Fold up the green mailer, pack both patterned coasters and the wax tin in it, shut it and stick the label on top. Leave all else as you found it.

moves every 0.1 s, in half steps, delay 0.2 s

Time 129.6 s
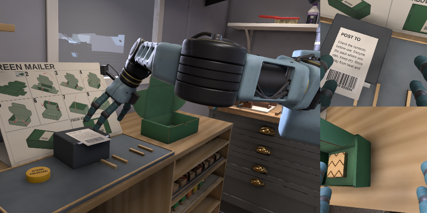C513 R558551532430571502553550568112t519434631i519567631m481566631r481434631e673512540 L458552423452585521539499592099t518558631i519442631m481442631r481558631e518507342

L396498397500492502500
L396498397498492502500
L403508405498492502500
L418526418
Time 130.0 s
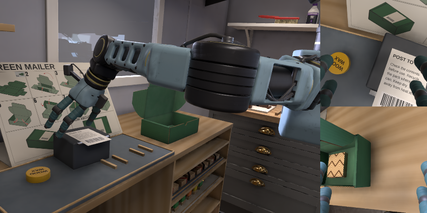C513 R558551531430571502553550568112t519434631i519567631m481566631r481434631e673512540 L439552405451585519535499593099t518558631i519442631m481442631r481558631e520508340

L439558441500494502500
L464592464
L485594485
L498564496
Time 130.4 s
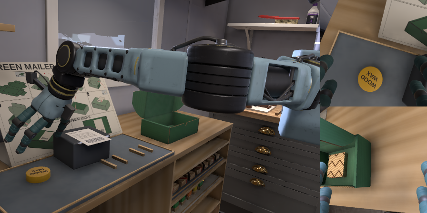C513 R558551531430572502553550568112t519434631i519567631m481566631r481434631e673512540 L427558394450585518533499595099t518558631i519442631m481442631r481558631e519508341

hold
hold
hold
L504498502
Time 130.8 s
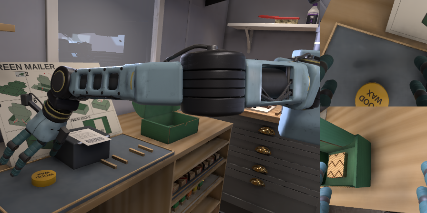C513 R558551531430572502553550568112t519434631i519567631m481566631r481434631e673512540 L426569393450585517532500595099t518558631i519442631m481442631r481558631e518511342

L506500500t500494500i500505500m500505500r500495500
L520500491t500488500i500511500m500511500r500489500
L537502480t500488500i500511500m500511500r500489500
L547502473t500495500i500511500m500511500r500489500
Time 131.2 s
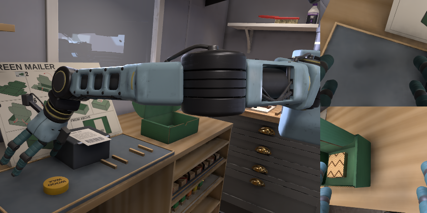C513 R558551532430572502553550568112t519434631i519567631m481566631r481434631e673512540 L426569393450585517532500595095t518555631i519444631m481444631r481556631e518511342

L547506471t500495500i500504500m500504500r500496500
L537510478i500504500m500504500r500496500
L527516485t500496500i500503500m500503500r500497500
L518520491t500493500i500510500m500510500r500490500
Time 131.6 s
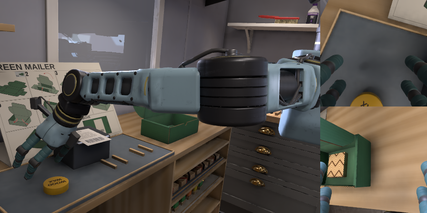C513 R558551531430572502553550568112t519434631i519567631m481566631r481434631e673512540 L434570388449584517532500595074t519544631i519455631m481455631r481545631e524512335

L510524493t500498500i500503500m500502500r500498500
L506524498t500501500i500499500r500501500
L504522498m500497500
L504516500
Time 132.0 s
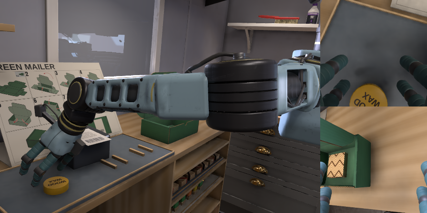C513 R558551531430572502553550568112t519434631i519567631m481566631r481434631e673512540 L436573387450585517532500595064t519540631i519460631m481460632r481540632e525512333

hold
hold
hold
hold
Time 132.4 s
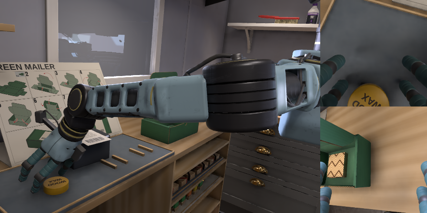C513 R558551531430572502553550568112t519434631i519567631m481566631r481434631e673512540 L436576386450585517532500595070t519543631i519457631m481458632r481543632e525513333

hold
hold
L504496502
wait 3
L509498489
L517498483
L527498479
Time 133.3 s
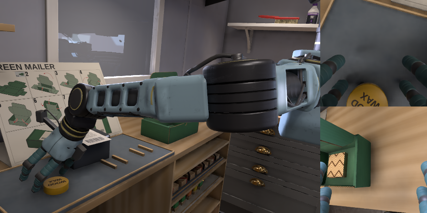C513 R558551531430572502553550568112t519434631i519567631m481566631r481434631e673512540 L437576387450585517532500595070t519543631i519457631m481458632r481543632e525513333

L529498484
L522498491
L512500495
hold
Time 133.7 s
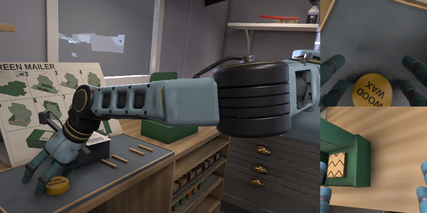C513 R558551531430572502553550568112t519434631i519567631m481566631r481434631e673512540 L441576384450585517532500595070t519543631i519457631m481458632r481543632e529513330

hold
hold
hold
hold
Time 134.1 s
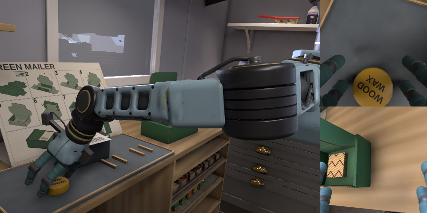C513 R558551531430572502553550568112t519434631i519567631m481566631r481434631e673512540 L441576383450585517532500595070t519543631i519457631m481458632r481543632e530513329

Lt500488500i500511500m500511500r500489500
hold
Li500511500m500511500r500489500
Li500505500m500505500r500495500
Lt500498500i500503499m500503499r500497499
Lt500495499i500507498m500508498r500492498
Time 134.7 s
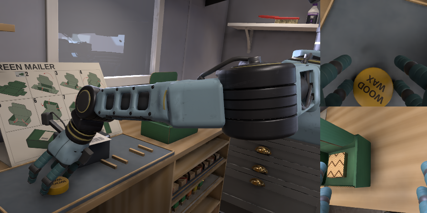C513 R558551531430572502553550568112t519434631i519567631m481566631r481434631e673512540 L441576383450585517532500595050t519532631i519466632m481467632r481534632e530513329

L502484500t500492498i500512497m500513497r500487497
L502460500t500501500i500500501m500502500r500497500
L502426500i500497501m500502500
L504400500r500497500
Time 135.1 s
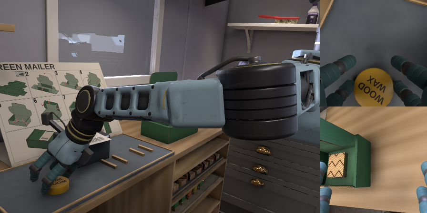C513 R558551531430572502553550568112t519434631i519567631m481566631r481434631e673512540 L441575383450585517532500595035t519526630i519475630m481468631r481532631e530513329

L511392509
L523400525500502500500m500504499r500495499
L543426552500504500500i500499500
L565456585500506500500
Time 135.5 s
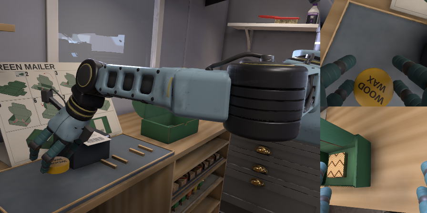C513 R558551531430572502553550568112t519434631i519567631m481566631r481434631e673512540 L442559384450585517532500595044t519531631i519470631m481467631r481533631e531512328

L584482608500506500500m500505500r500495500
L593494619500508500500m500506500r500494500
L597500623500508500500
L599500625500510498500
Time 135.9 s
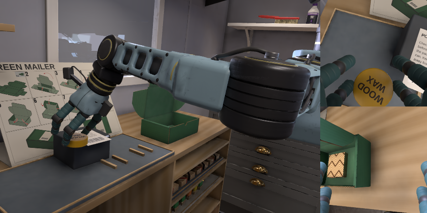C513 R558551531430572502553550568112t519434631i519567631m481566631r481434631e673512540 L451551396450585519535500594044t519531631i519470631m481467631r481532631e530511329

Re500502500 L599500625500508498500m500507499r500493499e451480551
L599500623500508498500e445474561
Re498498500 L597498623500508500500m500508499e444468577
R502498500500500500500 L597500623500510500500
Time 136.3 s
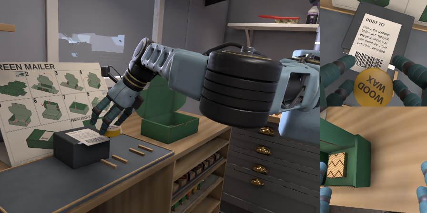C513 R558551532430572502554550568112t519434631i519567631m481566631r481434631e673512540 L470551420451585521539500592045t519531631i519470631m481467632r481532632e521508338

L597500623502510500500r500492498
L597500621502510498500m500509498
L597498621502508498500
L597498621500508498500e463470636
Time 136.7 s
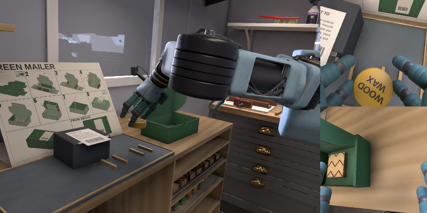C513 R558551532430572502554550568112t519434631i519567631m481566631r481434631e673512540 L484551439452585522543501590045t519531631i519470631m481468632r481532631e513505350

L597500623500508500500m500509498r500491498e474472642
L593500623502510500500e488478643
L577506624502512500500m500510498e499490638
L553514629502516500500r500490499e509500628
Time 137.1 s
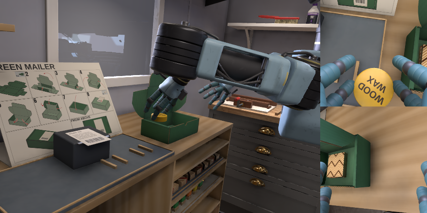C513 R558551532430572502554550568112t519434631i519567631m481566631r481434631e673512540 L503552463453585525548501588045t519531631i519470631m481468631r481532631e506499380

L521522633502520500500
L495530638502524500500r500489499
L484528615502522500500m500511499
L486518569
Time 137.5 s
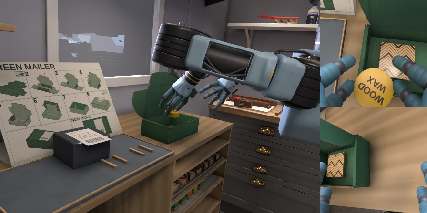C513 R559551532430572502554550568112t519434631i519567631m481566631r481434631e673512540 L511554483455585528554501584045t519531631i519470631m481468631r481532631e507499397

Lr500488498
hold
L498498496502502500500
Lm500512498
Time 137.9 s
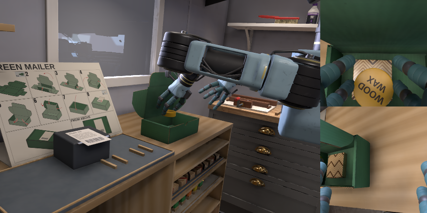C513 R558551532430572502554550568112t519434631i519567631m481566631r481434631e673512540 L510558499458585532562501578045t519531631i519470631m481468631r481532631e510502408

L498500498r500487498
hold
hold
Lm500513497r500487498
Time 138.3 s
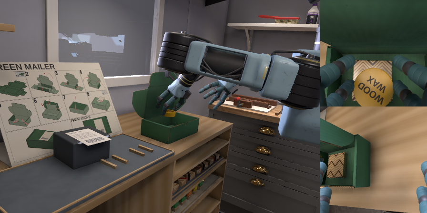C513 R558551532430572502554550568112t519434631i519567631m481566631r481434631e673512540 L509558499459585533563500578045t519531631i519470631m481468631r481532631e510502408

L498498494
L498498494r500486497
Lm500513497
hold
L500500496m500514497
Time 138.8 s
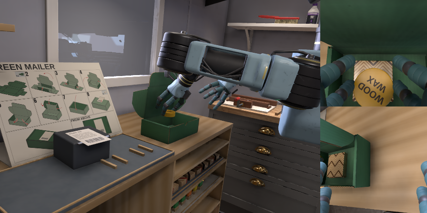C513 R558551532430572502554550568112t519434631i519567631m481566631r481434631e673512540 L509558498459585533563500578045t519531631i519470631m481468631r481532631e510502407

Lr500485497
L500502496t500503500i500496500m500511498r500489498
L498524500
L494552502t500503500m500510498
L494570502r500490498
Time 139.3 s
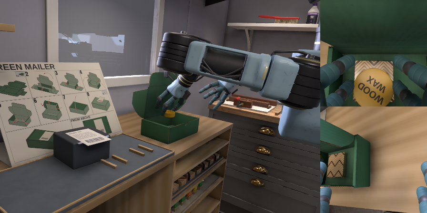C513 R558551532430572502554550568112t519434631i519567631m481566631r481434631e673512540 L509558498459585533563500578047t519532631i519468631m481468631r481532631e509502407

L496570502m500510498
L500554498m500509498r500491498
L502538498
L502520496r500492498
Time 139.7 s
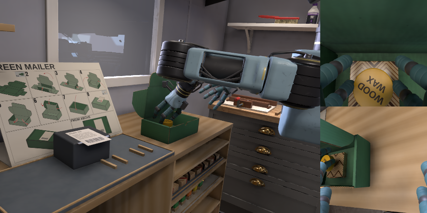C513 R558551532430572502554550568112t519434631i519567631m481566631r481434631e673512540 L508569499459585533563500578051t519534631i519466631m481468631r481532631e510507408

Lm500508498
hold
Lr500493498
Lm500507499r500493499
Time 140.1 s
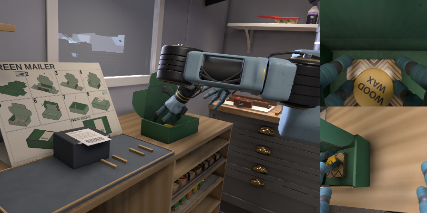C513 R559551532430572502554550568112t519434631i519567631m481566631r481434631e673512540 L508573499459585533563500578051t519534631i519466631m481468631r481532631e510509409

hold
Lr500494499
Lm500506499
Lm500506500r500494500
L502498500m500505500
Lr500495500
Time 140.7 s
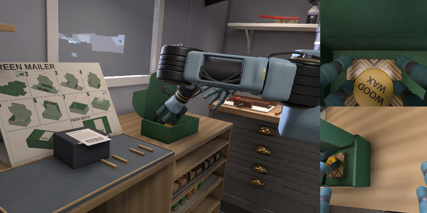C513 R558551532430572502554550568112t519434631i519567631m481566631r481434631e673512540 L508573499459585533563500578051t519534631i519466631m481468630r481532630e510509409

hold
L500500496m500505500
hold
Lt500508500i500492500m500496500r500505500
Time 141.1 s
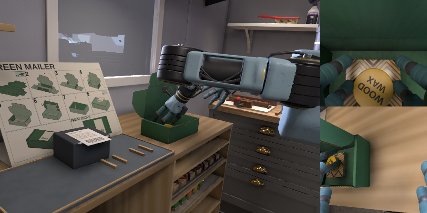C513 R558551532430572502554550568112t519434631i519567631m481566631r481434631e673512540 L508573499459585533563500578051t519534631i519466631m481467631r481532631e510509409

Lm500494500r500506500
Lm500492500r500508500
Lm500493500r500507500
hold
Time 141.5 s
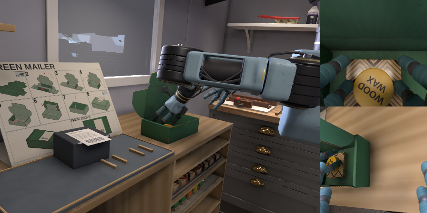C513 R558551532430572502554550568112t519434631i519567631m481566631r481434631e673512540 L508573499459585533563500578061t519539631i519462631m481465631r481535631e510509409

hold
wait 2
L500494498
L500484498
L504458496
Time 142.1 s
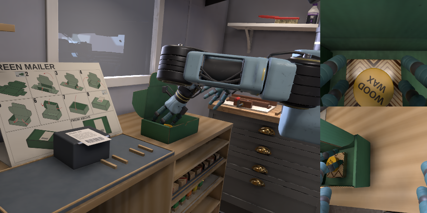C513 R558551532430572502554550568112t519434631i519567631m481566631r481434631e673512540 L508573499459585533563500578067t519542631i519459631m481459631r481542631e510509409

L508420492
L511386489
L512364491
R489496489494506502500 L508358496498500498500
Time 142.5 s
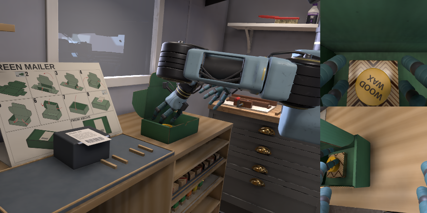C513 R558551532430572502554550568112t519434631i519567631m481566631r481434631e673512540 L508567499459585533563500578067t519542631i519459631m481459631r481542631e509507408

R462488466481520511500 L502356500
R435480443467534520500 L498356504498500496500
R416474428457542526500e422506530 L496358506498500496500
R412474423455546528500e409508529 L491364515
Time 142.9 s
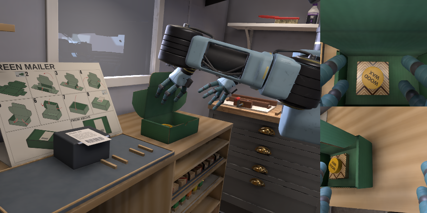C513 R556551530429570502555554564112t519434631i519567631m481566631r481434631e671512541 L510543498459585533563500578067t519542631i519458631m481459631r481542631e510496407

R412472423454546531500 L476376531498500498500
R424474432459540528500 L470402540
R451482455473526519500 L478440529
L489474513
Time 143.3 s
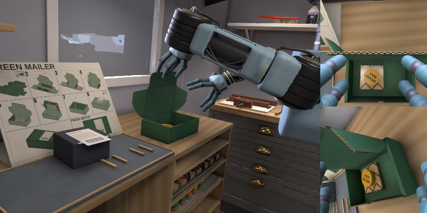C513 R539546517419558506557578527112t519434631i519567631m481566631r481434631e651515546 L507517503461587531563500578067t519542631i519458631m481459631r481542631e517486413

hold
hold
hold
R500500498
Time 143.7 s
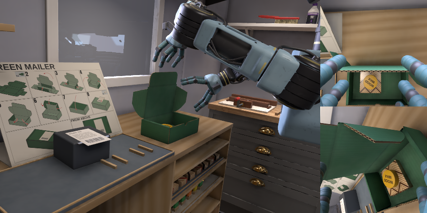C513 R535544513416553508554583516112t519434631i519567631m481566631r481434631e647516546 L505512506461587531563500578067t519542631i519458631m481459631r481542631e518484415

hold
R500502498 L500502498
R500502498
hold
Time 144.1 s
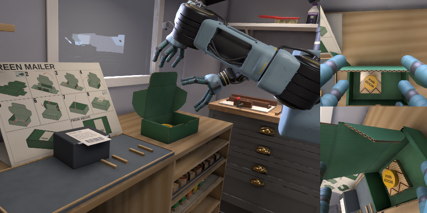C513 R535544513416553508554583516112t519434631i519567631m481566631r481434631e647516546 L505512506461587531563500578067t519542631i519458631m481459631r481542631e518485414

hold
R500498498
hold
R498500496 L500498498t500496500i500504500m500503500r500496500
R471518484 L492500504t500488500i500512500m500512500r500488500
R438540467 L483502513t500488500i500512500
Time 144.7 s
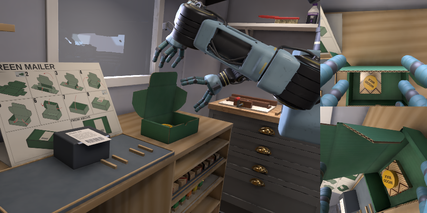C513 R535545513416553508554583516112t519434631i519567631m481566631r481434631e647516546 L505513506461587531563500578067t519542631i519458631m481459631r481542631e518485415

R418562462e399534491 L475504521t500488500i500512500m500512500r500488500
R420576468 L471504524t500498500i500504500m500504500r500496500
R439582479 L471504524500498500500t500498500i500502500m500502500r500498500
R459580486 L475502523t500497499i500504499m500504499r500496499
